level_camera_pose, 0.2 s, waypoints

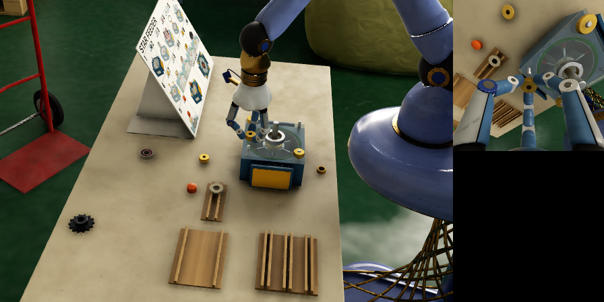R 90 843 1158, 0 100 0, 98 0 18, 21, tips 0 -16 146, 16 8 145, -18 10 145. Base. Camera 980, 3 61 79, 100 -4 0
R522711540500600500598500518021t500500500i500500500m500500500 B500500500

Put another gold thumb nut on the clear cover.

R522712540501600500598499518005t500512494i487490492m513492493
